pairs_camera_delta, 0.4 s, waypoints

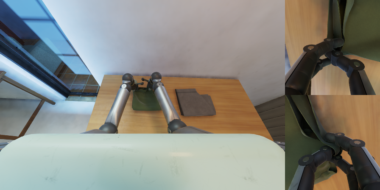R 70 -75 891, -11 21 97, 26 -94 23, 2, tips 0 1 142, 23 -5 143, 0 20 147, -23 -10 140. L -69 -64 882, 14 20 97, -7 98 -20, 0, tips 0 -5 141, 23 11 141, 0 -17 149, -23 -6 142. Base. Head 0 60. Camera 797, 0 -50 -87

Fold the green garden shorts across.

R: position x=+1 y=-2 z=+22 rotation rx=-0.9 ry=-0.4 rz=-0.1 grip=-2 thumb thumb_x=+0 thumb_y=+19 thumb_z=-13 index index_x=+0 index_y=-6 index_z=-3 middle middle_x=+0 middle_y=-20 middle_z=-7 ring ring_x=+0 ring_y=-1 ring_z=+0 | L: position x=-2 y=-1 z=+22 rotation rx=-1.0 ry=-0.2 rz=+0.2 thumb thumb_x=+0 thumb_y=-17 thumb_z=-12 index index_x=+0 index_y=+2 index_z=-2 middle middle_x=+0 middle_y=+25 middle_z=-10 ring ring_x=+0 ring_y=+0 ring_z=+0 | base forward=+0 left=+0 turn_left=+0.0 | head pan=-0.1 tilt=+0.0
